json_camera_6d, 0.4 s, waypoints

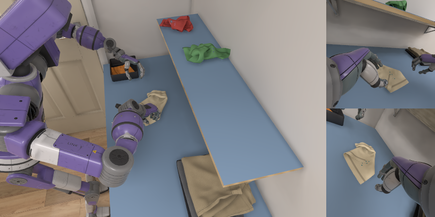R -68 54 1071, 9 63 77, 63 -64 45, 21, tips 15 29 124, 21 64 126, 4 65 125, -12 65 122. L -154 -175 1179, 18 98 8, -97 19 -13, 44, tips 15 -17 124, 21 -76 125, 4 -76 125, -12 -76 122. Base. Camera 1700, -3 -65 -76
{"right": {"position": [-0.068, 0.054, 1.071], "rotation": [-0.774, -0.442, 0.454, 0.627, -0.636, 0.451], "gripper": 0.021, "thumb": [0.015, 0.029, 0.124], "index": [0.021, 0.064, 0.126], "middle": [0.004, 0.065, 0.125], "ring": [-0.012, 0.065, 0.122]}, "left": {"position": [-0.154, -0.175, 1.179], "rotation": [0.141, 0.054, -0.989, -0.974, 0.189, -0.129], "gripper": 0.044, "thumb": [0.015, -0.017, 0.124], "index": [0.021, -0.076, 0.125], "middle": [0.004, -0.076, 0.125], "ring": [-0.012, -0.076, 0.122]}, "base": [0.000, 0.000, 0.000]}

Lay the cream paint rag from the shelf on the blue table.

{"right": {"position": [-0.092, 0.070, 1.125], "rotation": [-0.914, -0.255, 0.316, 0.393, -0.749, 0.533], "gripper": 0.021, "thumb": [0.015, 0.029, 0.124], "index": [0.021, 0.065, 0.125], "middle": [0.004, 0.065, 0.125], "ring": [-0.012, 0.066, 0.122]}, "left": {"position": [-0.174, -0.152, 1.186], "rotation": [0.069, -0.277, -0.958, -0.974, 0.189, -0.124], "gripper": 0.045, "thumb": [0.014, -0.017, 0.124], "index": [0.021, -0.076, 0.125], "middle": [0.004, -0.077, 0.125], "ring": [-0.012, -0.077, 0.122]}, "base": [0.000, 0.000, 0.000]}
